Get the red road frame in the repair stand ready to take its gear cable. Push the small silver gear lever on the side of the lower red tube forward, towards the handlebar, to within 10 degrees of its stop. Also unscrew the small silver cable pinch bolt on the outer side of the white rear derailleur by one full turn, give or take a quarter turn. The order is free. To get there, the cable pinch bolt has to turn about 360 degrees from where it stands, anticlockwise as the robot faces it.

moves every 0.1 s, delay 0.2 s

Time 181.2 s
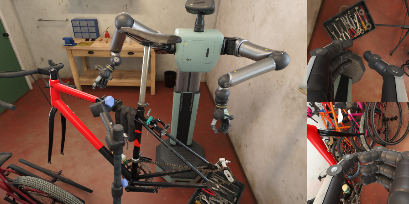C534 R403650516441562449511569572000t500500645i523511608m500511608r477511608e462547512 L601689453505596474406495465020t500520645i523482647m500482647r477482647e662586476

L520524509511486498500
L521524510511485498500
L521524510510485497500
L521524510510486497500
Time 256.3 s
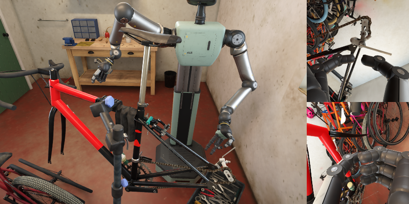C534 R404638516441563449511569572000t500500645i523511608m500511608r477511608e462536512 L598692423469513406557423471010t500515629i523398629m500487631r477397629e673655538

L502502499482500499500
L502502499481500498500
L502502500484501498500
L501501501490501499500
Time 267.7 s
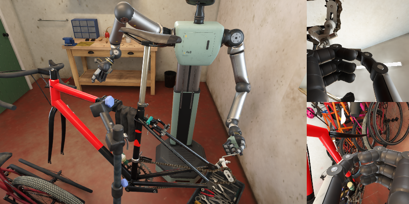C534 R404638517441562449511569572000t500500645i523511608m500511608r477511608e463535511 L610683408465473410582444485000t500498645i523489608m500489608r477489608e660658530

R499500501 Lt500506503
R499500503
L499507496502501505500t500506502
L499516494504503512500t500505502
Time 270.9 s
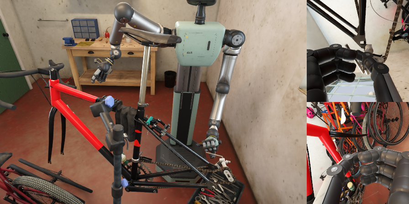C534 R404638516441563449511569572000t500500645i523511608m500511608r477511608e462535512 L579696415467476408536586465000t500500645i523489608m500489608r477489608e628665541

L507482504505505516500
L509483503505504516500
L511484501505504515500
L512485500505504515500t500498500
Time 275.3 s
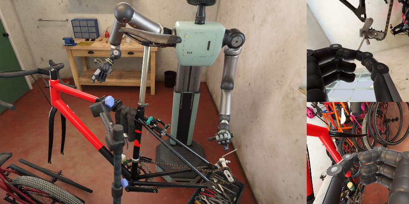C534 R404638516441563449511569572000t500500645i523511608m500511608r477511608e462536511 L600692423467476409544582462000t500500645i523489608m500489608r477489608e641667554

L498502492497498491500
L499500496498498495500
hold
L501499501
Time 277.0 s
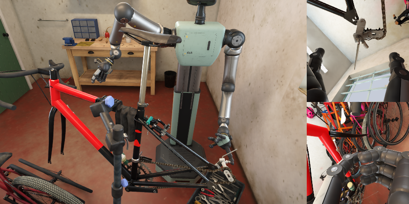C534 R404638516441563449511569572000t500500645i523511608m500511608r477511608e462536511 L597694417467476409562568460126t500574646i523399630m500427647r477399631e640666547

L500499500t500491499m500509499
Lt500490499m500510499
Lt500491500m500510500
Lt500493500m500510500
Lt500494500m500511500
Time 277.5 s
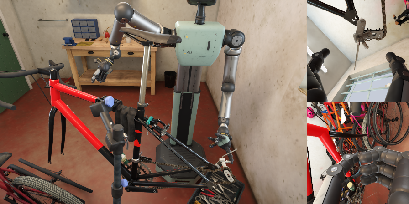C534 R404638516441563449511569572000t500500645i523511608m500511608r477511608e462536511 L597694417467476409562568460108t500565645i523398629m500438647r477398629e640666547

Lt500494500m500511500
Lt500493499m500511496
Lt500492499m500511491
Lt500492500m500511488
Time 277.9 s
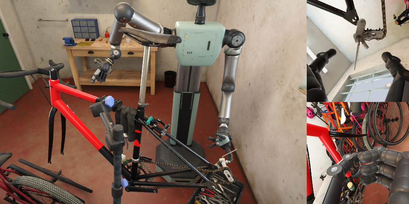C534 R404638516441563449511569572000t500500645i523511608m500511608r477511608e462536511 L597694417467476409562568460087t500557645i523398629m500451647r477398629e640666547

Lt500491497m500510488
Lt500491494m500510492
Lt500491491m500510496
Lt500491488m500510499
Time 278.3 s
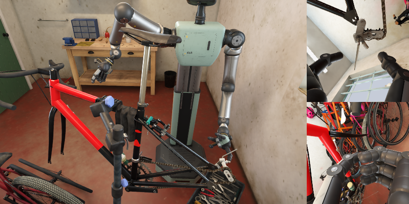C534 R404638516441563449511569572000t500500645i523511608m500511608r477511608e462536511 L597694417467476409562568460063t500548645i523398629m500467634r477398629e640666547

Lt500490489m500510500
Lt500490493m500505500
Lt500492497m500505500
Lt500494499m500504500
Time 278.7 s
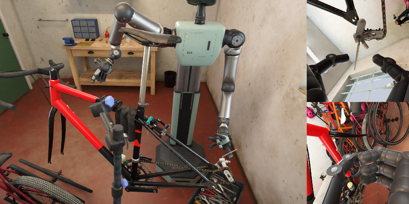C534 R404638516441563449511569572000t500500645i523511608m500511608r477511608e462536511 L597694417467476409562568460038t500535632i523398629m500479631r477398629e640666547

Lt500495500
Lt500493500
hold
Lt500495500
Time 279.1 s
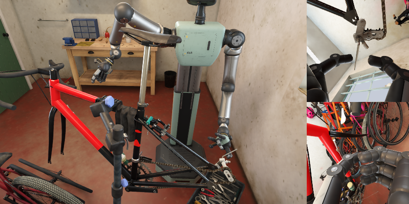C534 R404638516441563449511569572000t500500645i523511608m500511608r477511608e462536511 L597694417467476409562568460025t500527629i523398629m500484631r477398629e640666547

Lt500496500
Lt500496500
Lt500500499m500501500
Lt500498499i500502502m500505498r500502502
Lt500498500i500499500m500501500r500499500
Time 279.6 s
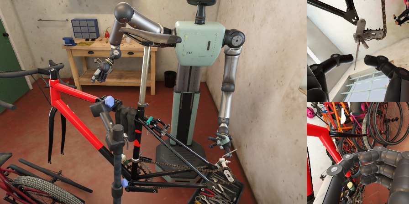C534 R404638516441563449511569572000t500500645i523511608m500511608r477511608e462536511 L597694417467476409562568460017t500519629i523398629m500484631r477398629e640666547

Lt500498500i500500501m500502499r500501500
L501499500i500499499m500498501r500499499
Lt500499500m500498501r500498498
L500499499i500499499
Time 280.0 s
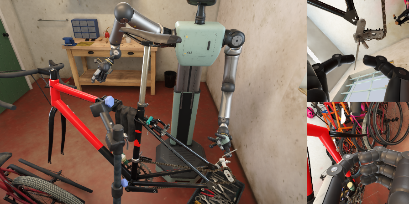C534 R404638516441563449511569572000t500500645i523511608m500511608r477511608e462536511 L597694417467476409562568460013t500518629i523398630m500487630r477400631e640666547

hold
hold
L501499500
L501498499
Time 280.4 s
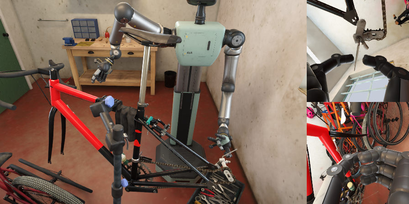C534 R404638516441563449511569572000t500500645i523511608m500511608r477511608e462536511 L597694416467476409562568460014t500517629i523397629m500485631r477399631e640666546

hold
L500499499
hold
L500499500
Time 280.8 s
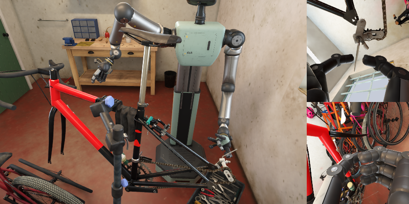C534 R404638516441563449511569572000t500500645i523511608m500511608r477511608e462536511 L597694416467476409562568460014t500517629i523397629m500485631r477399631e640666546

L501499500
L501498499
hold
L500499500
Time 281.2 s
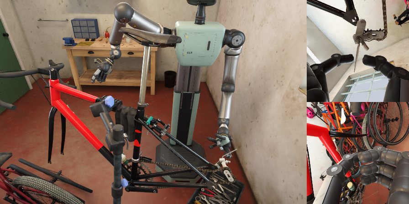C534 R404638516441563449511569572000t500500645i523511608m500511608r477511608e462536511 L597693415467476409562568460014t500517629i523397629m500485631r477399631e640666545

L500499500
L500499499
hold
L501499500
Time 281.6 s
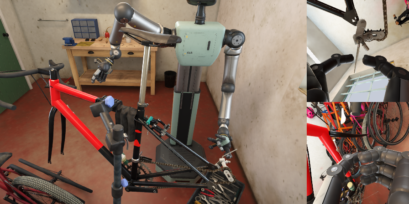C534 R404638516441563449511569572000t500500645i523511608m500511608r477511608e462536511 L596693415467476409562568460014t500517629i523397629m500485631r477399631e639666545

L501498500
L500498499
hold
L500499500
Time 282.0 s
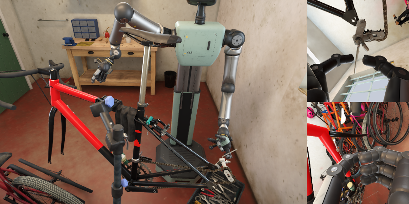C534 R404638516441563449511569572000t500500645i523511608m500511608r477511608e462536511 L596693414467476409562568460014t500517629i523397629m500485631r477399631e639666544

L501499500
hold
hold
L499498497499500498500
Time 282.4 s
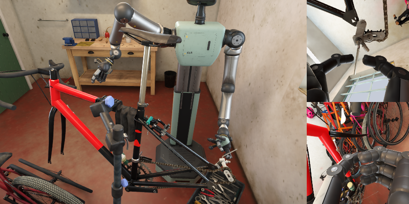C534 R404638516441563449511569572000t500500645i523511608m500511608r477511608e462536511 L596693413467476409562568460014t500517629i523397629m500485631r477399631e639666543

L497497492499499495500
L496497490499499496500
L497497491
L498496492
L499498494
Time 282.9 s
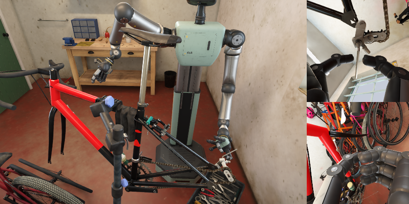C534 R404638516441563449511569572000t500500645i523511608m500511608r477511608e462535511 L595693410467476409565564460014t500517629i523397629m500485631r477399631e638665540

L499498496
hold
L500499500
hold
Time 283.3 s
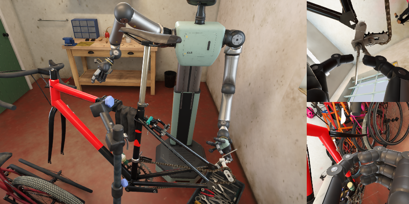C534 R404638516441563449511569572000t500500645i523511608m500511608r477511608e462535512 L593692407467476409565564460014t500517629i523397629m500485631r477399631e637664537

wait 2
Lt500496500m500504500r500498498
Lt500495500m500505500
Lt500495500m500505500
Lt500496500m500505500
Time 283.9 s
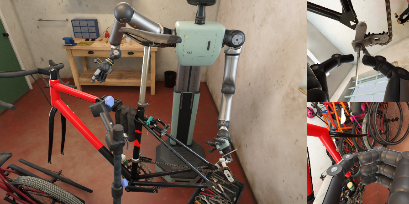C534 R404638516441563449511569572000t500500645i523511608m500511608r477511608e462535512 L593692407467476409565564460011t500516629i523397629m500487631r477399631e637664537

Lt500496500m500505500
Lm500505500
Lt500500499m500502498r500498498
Lt500498497i500504504m500506495r500500499
Lt500496496i500506505m500509493r500503503
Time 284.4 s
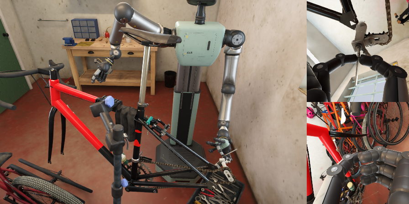C534 R404638516441563449511569572000t500500645i523511608m500511608r477511608e462535512 L593692407467476409565564460001t500511629i523397629m500492632r477400631e637664537

Li500506505r500506504
L502499501t500495497i500506505m500509495r500506504
Lt500495498i500506505r500507505
Li500507505r500507504
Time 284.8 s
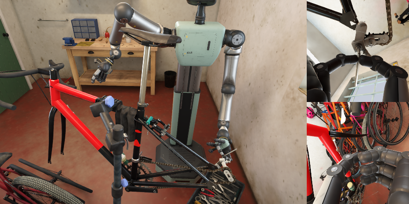C534 R404638516441563449511569572000t500500645i523511608m500511608r477511608e462535512 L593691407467476409565564460000t500511628i523403634m500493630r477406636e637664537

Lr500507504
Lr500506504
Li500504503r500507504
L501499501i500505503r500505503
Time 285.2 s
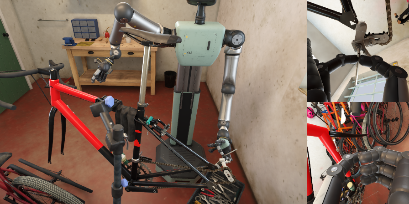C534 R404638516441563449511569572000t500500645i523511608m500511608r477511608e462535512 L593691407467476409565564460000t500511628i523410639m500493630r477414641e637664537

Li500503502r500502501
hold
hold
hold
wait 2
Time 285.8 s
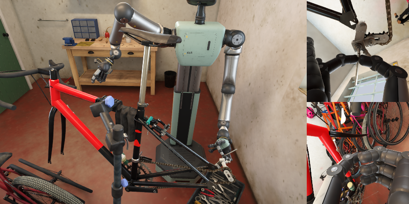C534 R404638516441563449511569572000t500500645i523511608m500511608r477511608e462535512 L593691407467476409565564460000t500511628i523414642m500493630r477419644e637664537

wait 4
L502499502
L502500503
L502500503
L502500504
L503500504
L503500504
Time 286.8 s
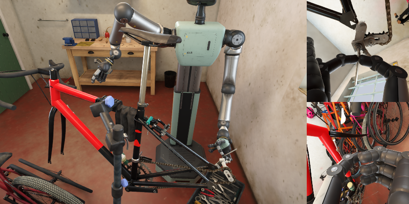C534 R404638516441563449511569572000t500500645i523511608m500511608r477511608e462535512 L593692407467476409565564460000t500511628i523414642m500493630r477419644e637664537

L502499504
L502499505
L502500506
L503501509
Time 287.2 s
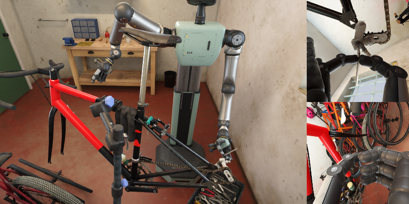C534 R404638516441563449511569572000t500500645i523511608m500511608r477511608e462535512 L594692409467476409565564460000t500511628i523414642m500493630r477419644e638665539

L505502512
L507503516
L508504520
L509505525
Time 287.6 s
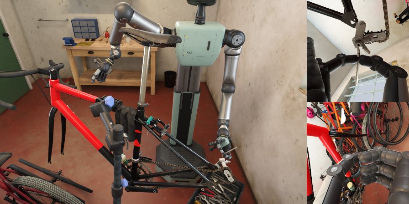C534 R404638516441563449511569572000t500500645i523511608m500511608r477511608e462536512 L595693412467476409565564460000t500511628i523414642m500493630r477419644e639665542

L510506526
L507504518
hold
hold
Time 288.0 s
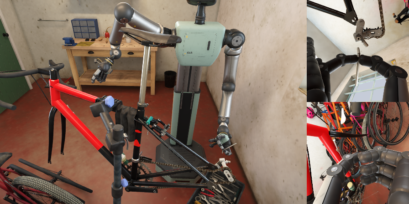C534 R404638516441563449511569572000t500500645i523511608m500511608r477511608e462536512 L599695422467477409565564460000t500511628i523414642m500493630r477419644e643666551

Lt500494497m500509495r500501500
L501500501
L502500505504500501500
L503502509509500501500r500502501
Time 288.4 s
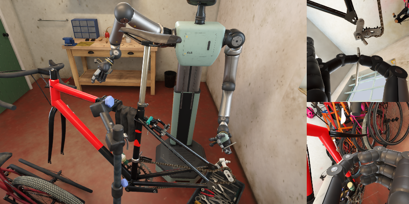C534 R404638516441563449511569572000t500500645i523511608m500511608r477511608e462536511 L599696423467476409565564460000t500511628i523414642m500493630r477419644e643666552

L504503513514500501500
L504504515517500501500
L504504517519500502500
L504505516519500502500
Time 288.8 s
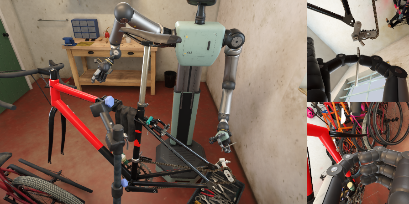C534 R404638516441563449511569572000t500500645i523511608m500511608r477511608e462536511 L600697426467487406565569468000t500510628i523414642m500493630r477421645e645666558

L504505516519500501500
L504505516518500501500
L504505515518500502500
L504505515519500502500
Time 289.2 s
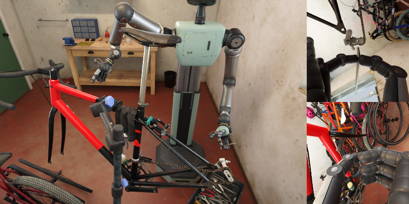C534 R404638516441563449511569572000t500500645i523511608m500511608r477511608e462536511 L601700433467514406563577489000t500510628i523414642m500493630r477422645e650665568

L504505516519500501500
L504505515519500501500e504498503
L504505514519500502500
L503506515519500502500
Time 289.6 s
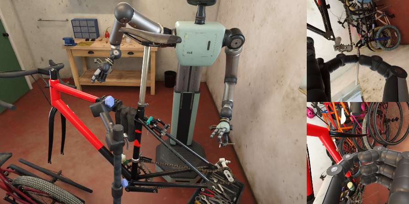C534 R404638516441563449511569572000t500500645i523511608m500511608r477511608e462536511 L602703439467538414562578511000t500510628i523414642m500493630r477422645e654664573

L504506515519500501500
L504505515519501502500
L504505514519501502500
L504506514519500501500
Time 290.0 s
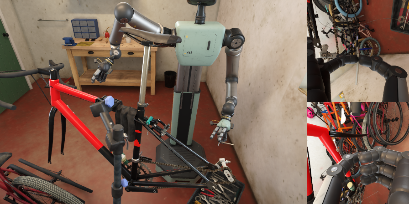C534 R404638516441563449511569572000t500500645i523511608m500511608r477511608e462536511 L604706446467561428560573533000t500510628i523414642m500493630r477422645e656663572

L504506514519500501500
L503506514519500502500
L503505511515500502500
L502503508511501501500
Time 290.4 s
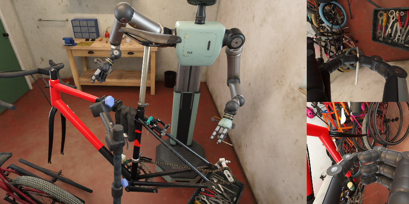C534 R404638516441563449511569572000t500500645i523511608m500511608r477511608e462536511 L605709453465577447559562552000t500510628i523414642m500493630r477422645e656664565

L502501505507501501500
hold
hold
L500500501
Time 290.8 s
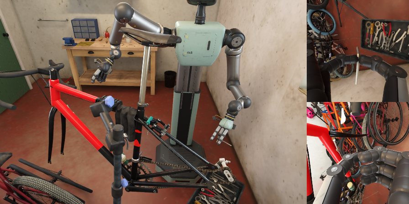C534 R404638516441563449511569572000t500500645i523511608m500511608r477511608e462535511 L606711456464585461558553562000t500510628i523414642m500493630r477422645e653665557

hold
R501501501 L500501501e496503500
R501504501e501505499 L501504501e496506500
R501507501e501508499 L501508501e499509500
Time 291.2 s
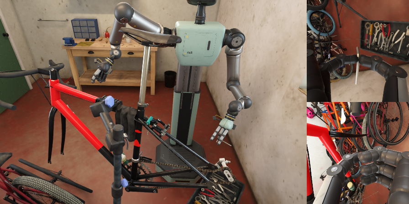C534 R404638516441563449511569572000t500500645i523511608m500511608r477511608e462535511 L606711456464585461558553562000t500510628i523414642m500493630r477422645e653665556

R502509501e502511499 L501510501e501512499
R502513501e502514499 L501513501e500515499
R501516501e501518499 L501516500e500518499
R501519501e500520499 L501520500e500520500
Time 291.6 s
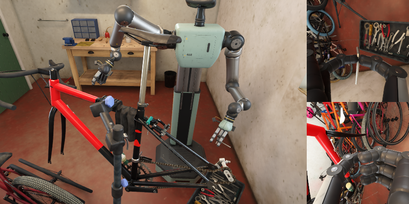C534 R404643516441563449511569572000t500500645i523511608m500511608r477511608e462539512 L606715456464585462558553562000t500510628i523414642m500493630r477422645e652668557

R501522502e499522499 L501523501e500521501
R501524502e498524500 L501525502e501521502
R501524501e498524499 L501525501e501521501
R502521501e500522499 L501522501e500521500
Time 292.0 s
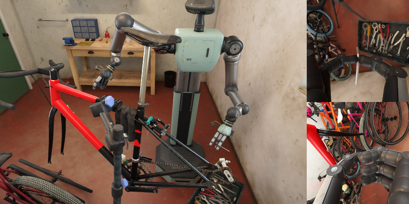C534 R404652516441563449511569572000t500500645i523511608m500511608r477511608e462547512 L606725456464585462558553562000t500510628i523414642m500493630r477422645e652677557

R502518501e502520499 L501519501e500521500
R501519501e501521499 L501520501e500521500
R501519502e501521499 L501519501e500521499
R501519502e501521499 L500519501e500521499
